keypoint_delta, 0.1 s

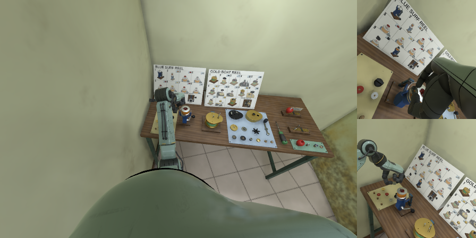R -2 681 592, 20 98 -4, 34 -3 94, 9, tips 22 36 129, 24 74 131, 8 54 76, -13 52 68. Camera 884, 0 80 60, 100 0 0

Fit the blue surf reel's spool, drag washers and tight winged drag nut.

R518495508498500502498500483t500503498i501496498m500499500r500499500
